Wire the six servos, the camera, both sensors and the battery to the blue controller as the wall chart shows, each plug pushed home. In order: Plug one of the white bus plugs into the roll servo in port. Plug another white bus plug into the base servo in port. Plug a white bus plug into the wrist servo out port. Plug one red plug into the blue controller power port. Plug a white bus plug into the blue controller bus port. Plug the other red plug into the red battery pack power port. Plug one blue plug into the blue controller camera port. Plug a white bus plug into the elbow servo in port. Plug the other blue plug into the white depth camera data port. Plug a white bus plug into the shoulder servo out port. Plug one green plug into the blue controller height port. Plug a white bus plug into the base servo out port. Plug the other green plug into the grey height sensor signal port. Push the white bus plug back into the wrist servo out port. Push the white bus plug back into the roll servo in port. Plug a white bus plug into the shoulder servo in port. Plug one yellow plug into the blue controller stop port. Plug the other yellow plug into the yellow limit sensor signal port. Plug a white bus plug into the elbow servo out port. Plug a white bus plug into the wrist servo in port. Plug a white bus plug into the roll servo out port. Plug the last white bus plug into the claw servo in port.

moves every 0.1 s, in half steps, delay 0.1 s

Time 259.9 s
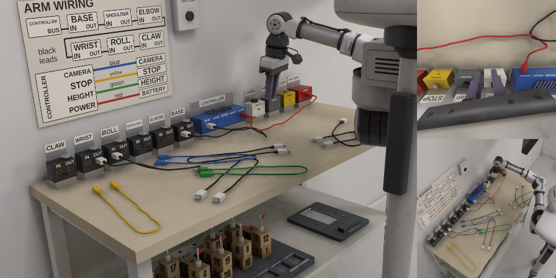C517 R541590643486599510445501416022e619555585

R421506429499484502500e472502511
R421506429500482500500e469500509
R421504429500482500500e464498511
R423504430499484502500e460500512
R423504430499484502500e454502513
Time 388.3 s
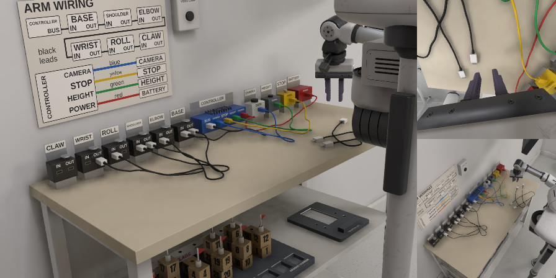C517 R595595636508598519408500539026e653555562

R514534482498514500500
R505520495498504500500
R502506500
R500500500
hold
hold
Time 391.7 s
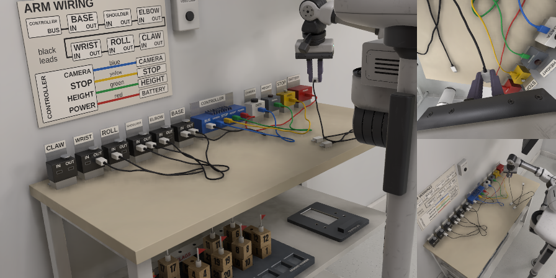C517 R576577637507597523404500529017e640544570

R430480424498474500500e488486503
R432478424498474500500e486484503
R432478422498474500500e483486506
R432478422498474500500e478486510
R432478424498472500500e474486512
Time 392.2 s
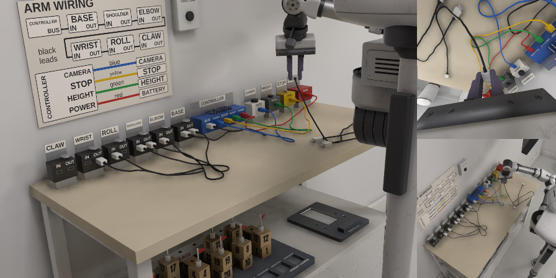C517 R557570617502597525400500506017e636540571

R432478424498472500500e468484514
R431480426498474500500e463482515
R429482427500474500500e457480517
R424490432500472500500e450486522
R418506442498472500500e441492527
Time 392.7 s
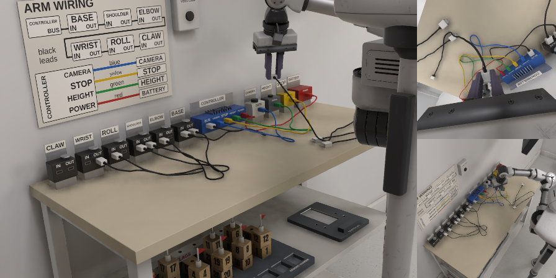C517 R538564596496597524402501480017e627535575

R411522454498474500500e433498529
R409534464500476502500e429506530
R409540471500476502500e427510528
R407544473498476500500e424510525
R408544475500476500500
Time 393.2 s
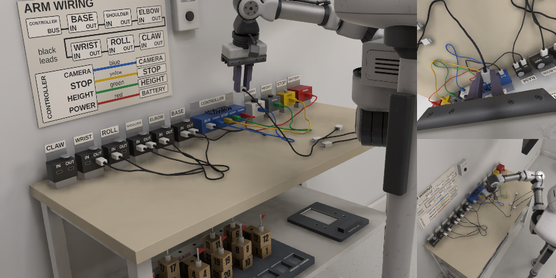C517 R514571583490597522410500457017e608535582

R409542475500478502500
R409542473500480502500
R407544473500480502500e416516510
R410548476500482502500e419516505
R417558479500484502500e425526504
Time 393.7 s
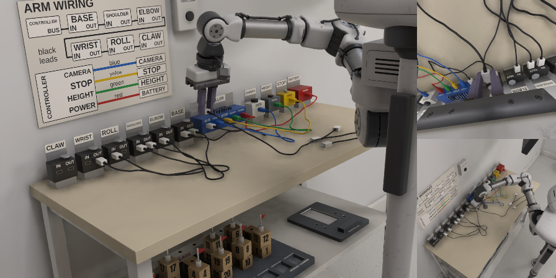C517 R489583575486597519421500439017e584539586

R436566489500488500500e441534504
R460570504500494500500e466536506
R477556516500496502500e485532508
R482528519e491518504
R487508515e494506501
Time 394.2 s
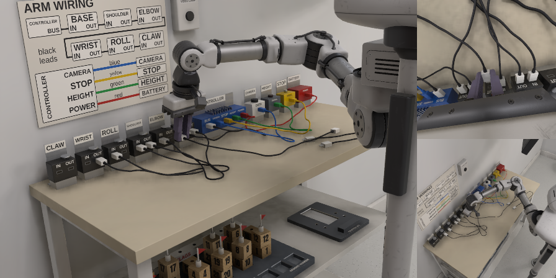C517 R474599574484597517427500432017e571547588

R496502507
hold
hold
hold
hold
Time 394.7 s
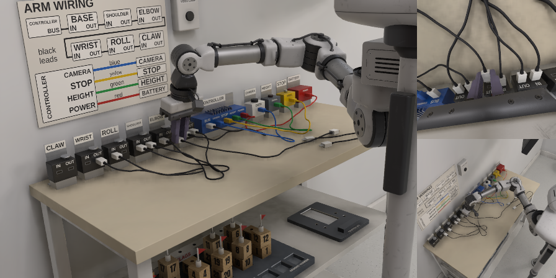C517 R472601575484597518427500431017e570548588

hold
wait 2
R495500505500500498500
R490500511
R488500511500502498500
R492500508
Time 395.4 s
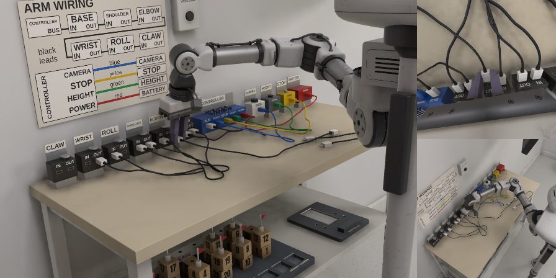C517 R471601577485597517427501431017e569548588

R494500508
R492500510
R487500515
R484500518
R486500518502500501500
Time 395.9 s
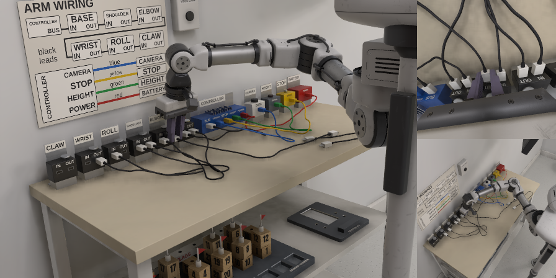C517 R469600579486598517427501432017e566549587

R489500513
R497500505
R500500500
R502500500
hold
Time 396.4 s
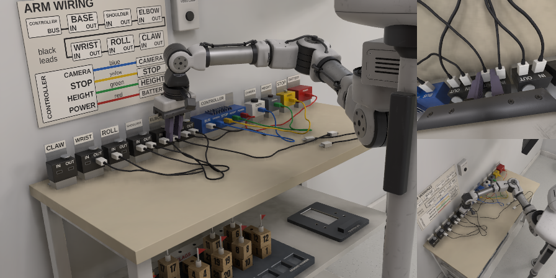C517 R468601580485597518427501432017e566549587

hold
R502500500500500500510
R502500500500500500504
R503486497e501486496
R506462492e502474493
R520438489500504500500e513466493
R537438491500508500500e528466495
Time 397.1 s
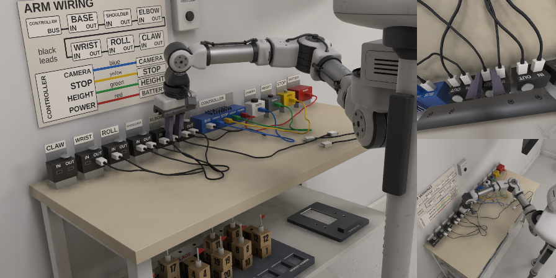C517 R468597580485597518427501432021e566547587

R558460500500514498500e549474500
R581478511500522498500e569482504
R594494516498532500500e583490505
R599504517498536500500e586492500
R599508519500540498500e583492496
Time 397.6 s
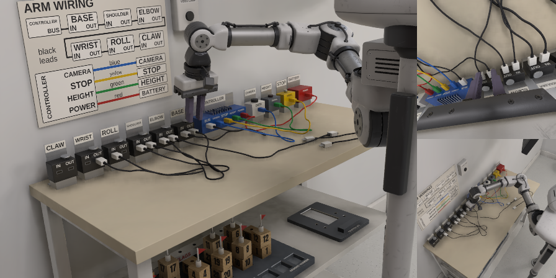C517 R486588581488597520416501445021e582540587

R599508519500542498500e583492492
R597508518498544499500e581492487
R597508518498548499500e580494483
R597508520498550499500e579494479
R597506520498550500500e580494474
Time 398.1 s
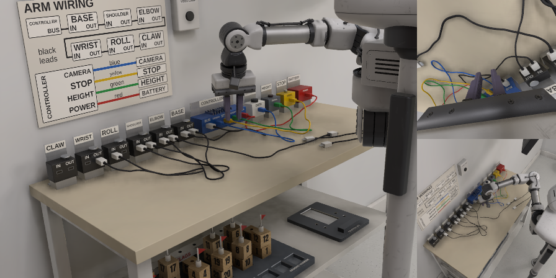C517 R513590586497598522401500483021e605539584

R597506518500548500500e579496471
R597508518500548498500e576496467
R597508518498548499500e574498464
R597508518498548500500e574500457
R597506520500546500500e573502454
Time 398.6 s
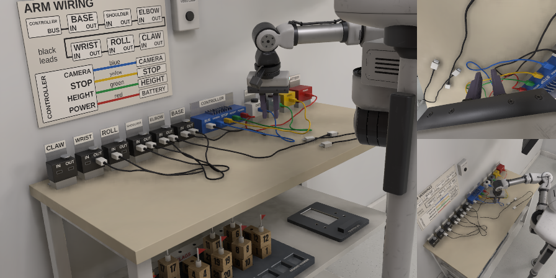C517 R540592591506598520404500529021e627538576

R597506518500544500500e569504453
R599508517498540500500e566506449
R599508519498538500500
R593514519500534498500
R584522515500526498500
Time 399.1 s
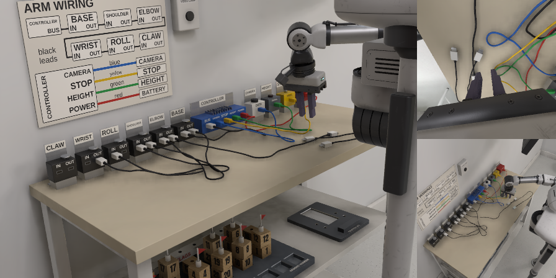C517 R567594597512598515424500565021e646539562

R562530512500518500500
R535532508500510500500
R513526503e507504494
R504512499500502500500
R502502500
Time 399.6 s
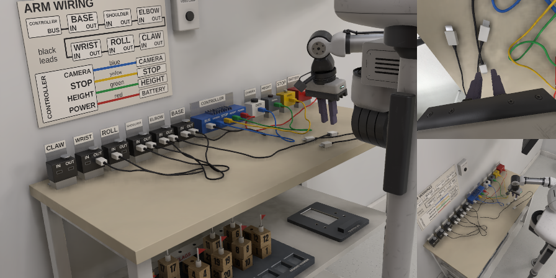C517 R581601600515598513435500576021e655544555

hold
hold
hold
R504506499500502500505
R508514498499502502500
R506518499497502505500
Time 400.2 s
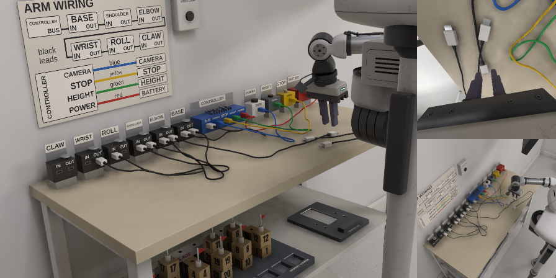C517 R582602599515598512436500577021e655544555

R503518497495502505500
R501518498497502503500
R502518500498502500500
R502520500
R500518500
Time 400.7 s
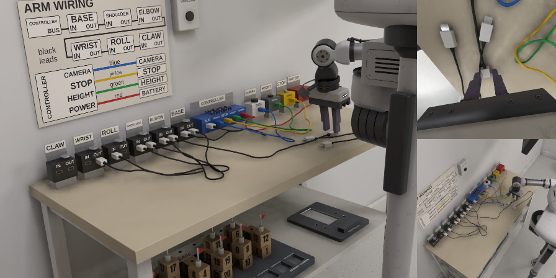C517 R583607599512599509437500578026e657548554

R500510500
hold
R500500500
hold
R500500500500500502474
hold
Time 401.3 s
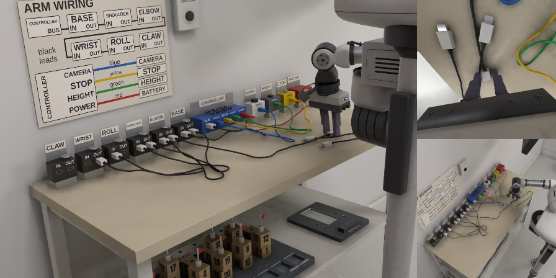C517 R583609599512599509437500578026e657549554

R500500500500500500500
hold
hold
hold
R500496500
